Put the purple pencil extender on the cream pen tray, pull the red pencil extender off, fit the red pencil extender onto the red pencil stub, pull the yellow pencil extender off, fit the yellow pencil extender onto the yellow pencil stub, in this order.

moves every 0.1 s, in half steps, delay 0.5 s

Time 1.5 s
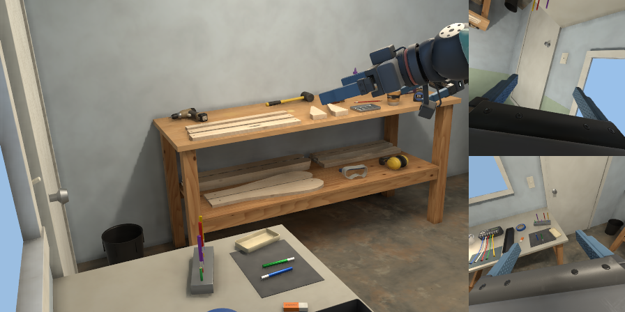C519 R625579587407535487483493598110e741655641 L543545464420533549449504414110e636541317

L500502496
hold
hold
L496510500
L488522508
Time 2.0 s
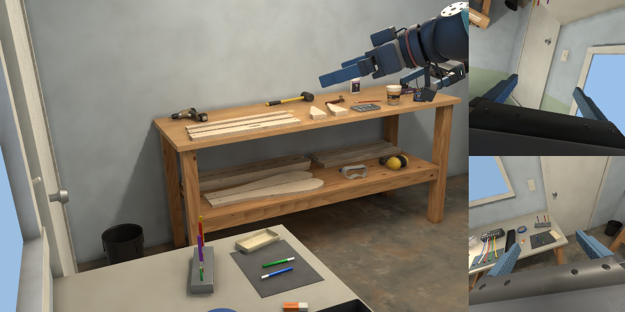C519 R625575587407535487483493598110e743649640 L543541464420534549449504414110e636533317

L475542522500500500500
L463558534499498498500
L451576545497498495500
L447584549496498493500
L449586550495496491500
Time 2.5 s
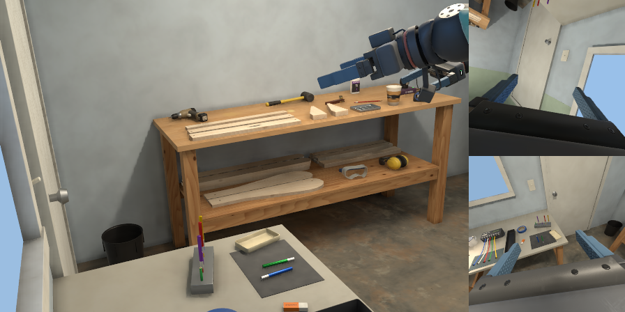C519 R625574587407535487483493598110e743649640 L541542466420534549449504414110e634535318

L451584549495496489491
L449586550492496488500
L449586550492496488479
L448584549495496489500
L447588549495496489488
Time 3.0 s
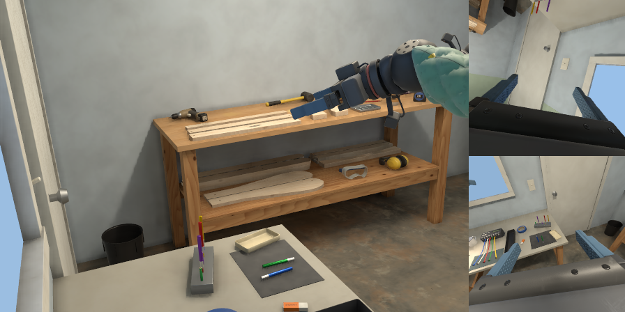C519 R625575587407535487483493598110e742649640 L527564480421541546451504413110e610558329

L447586547493494490500
L448584549492494488488
L448586549494496488500
L446586548494496488489
L448586544493496490500
